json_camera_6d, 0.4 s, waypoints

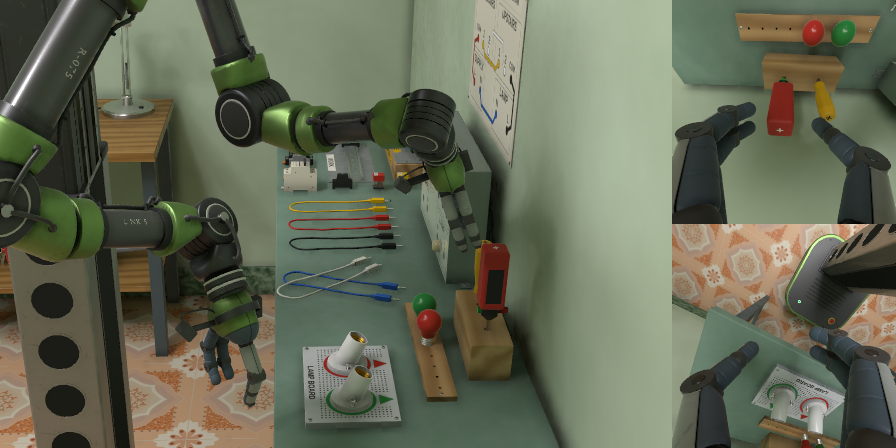R -147 235 1371, -2 91 42, -62 -34 71, 56, tips 0 -37 145, 12 36 146, -12 36 147. L 213 11 1532, 34 86 38, 3 -42 91, 62, tips 0 40 145, 12 -39 147, -12 -39 147. Base. Camera 906, 1 -91 -42
{"right": {"position": [-0.147, 0.235, 1.371], "rotation": [-0.785, 0.249, -0.567, -0.619, -0.338, 0.708], "gripper": 0.056, "thumb": [0.000, -0.037, 0.145], "index": [0.012, 0.036, 0.146], "middle": [-0.012, 0.036, 0.147]}, "left": {"position": [0.213, 0.011, 1.532], "rotation": [-0.940, 0.300, 0.164, 0.027, -0.415, 0.909], "gripper": 0.062, "thumb": [0.000, 0.040, 0.145], "index": [0.012, -0.039, 0.147], "middle": [-0.012, -0.039, 0.147]}, "base": [0.000, 0.000, 0.000]}

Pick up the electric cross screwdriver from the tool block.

{"right": {"position": [-0.147, 0.234, 1.371], "rotation": [-0.785, 0.249, -0.567, -0.619, -0.338, 0.708], "gripper": 0.056, "thumb": [0.000, -0.037, 0.145], "index": [0.012, 0.036, 0.146], "middle": [-0.012, 0.036, 0.147]}, "left": {"position": [0.228, 0.004, 1.530], "rotation": [-0.931, 0.339, 0.138, -0.016, -0.416, 0.909], "gripper": 0.062, "thumb": [0.000, 0.040, 0.145], "index": [0.012, -0.039, 0.147], "middle": [-0.012, -0.039, 0.147]}, "base": [0.000, 0.000, 0.000]}
